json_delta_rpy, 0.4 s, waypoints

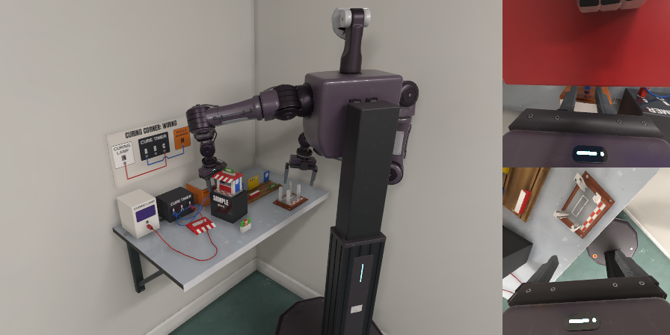R 268 84 151, 2 13 -99, -21 -97 -14, 110. L 425 451 94, 7 -8 -99, -54 83 -11, 34. Base. Camera -1025 612 828, 89 -21 -40, -24 -97 -1

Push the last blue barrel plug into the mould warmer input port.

{"right": {"position": {"x": 0.1, "y": 0.2, "z": 0.0}, "rotation": {"roll": -0.1, "pitch": -0.2, "yaw": 0.5}}, "left": {"position": {"x": 0.1, "y": 1.1, "z": 80.0}, "rotation": {"roll": 2.7, "pitch": 1.7, "yaw": 0.0}}, "base": {"forward": 0.2, "left": 0.0, "turn_left": 0.0}}
